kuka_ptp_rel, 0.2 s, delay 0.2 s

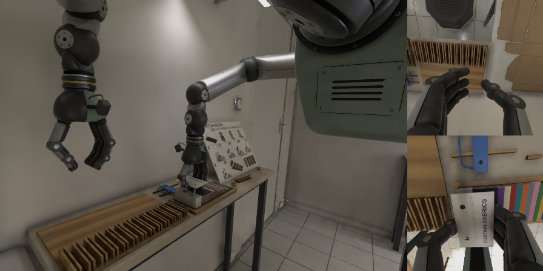R joints 94 9 -115 95 -65 -1 -95, 482 -10 892, 3 -1 -100, 2 -100 1, 34, tips 0 -33 144, 23 20 146, 0 19 146, -23 19 146. L joints 123 55 -128 112 -74 14 53, 484 334 1040, -1 0 -100, -1 100 0, 21, tips 0 20 144, 23 -19 147, 0 -19 147, -23 -18 146. Torso joints 799. Base. Camera 28 496 1166, 63 -77 -14, -77 -64 5

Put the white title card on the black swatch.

R: PTP_REL {A1 -0.06, A2 0.00, A3 -0.04, A4 0.00, A5 0.05, A6 -0.07, A7 0.00}
R: GRIP(19.5)
R: SET_thumb({thumb_x 0.0, thumb_y -1.2, thumb_z 0.7})
R: SET_ring({ring_x 0.0, ring_y 1.0, ring_z 0.7})
L: GRIP(21.6)
